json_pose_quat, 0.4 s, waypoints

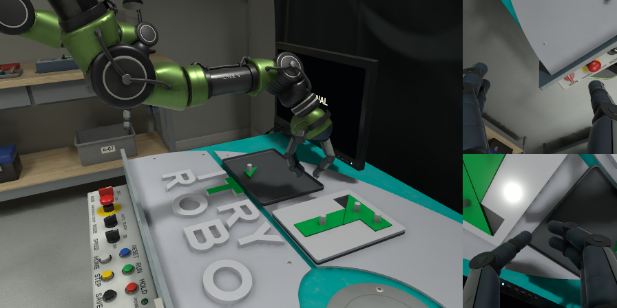R 426 -600 74, 0 1 -100, 8 100 1, 20, tips 0 -19 146, 12 18 146, -12 18 146. L 545 -77 134, 0 0 -100, -100 0 0, 126, tips 0 75 145, 12 -74 147, -12 -74 147. Camera -307 -676 459, 85 31 -42, 32 -95 -5
{"right": {"position": [0.426, -0.600, 0.074], "rotation": [0.000, -0.041, -0.999, -0.005], "gripper": 0.020, "thumb": [0.000, -0.019, 0.146], "index": [0.012, 0.018, 0.146], "middle": [-0.012, 0.018, 0.146]}, "left": {"position": [0.545, -0.077, 0.134], "rotation": [0.000, 0.707, -0.707, -0.002], "gripper": 0.126, "thumb": [0.000, 0.075, 0.145], "index": [0.012, -0.074, 0.147], "middle": [-0.012, -0.074, 0.147]}}

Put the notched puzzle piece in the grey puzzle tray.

{"right": {"position": [0.372, -0.718, 0.074], "rotation": [0.000, -0.041, -0.999, -0.001], "middle": [-0.012, 0.019, 0.146]}, "left": {"position": [0.544, -0.077, 0.134]}}
